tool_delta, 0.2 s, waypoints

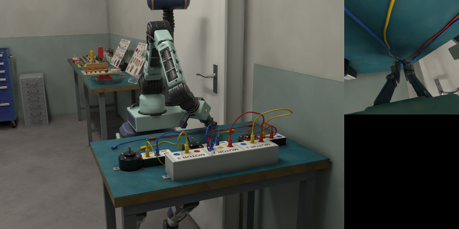R 161 466 1517, 50 64 59, -78 3 63, 11. Base. Camera 1333, -1 26 97, 100 2 0

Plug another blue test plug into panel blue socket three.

R480495463498514492489 B500500500
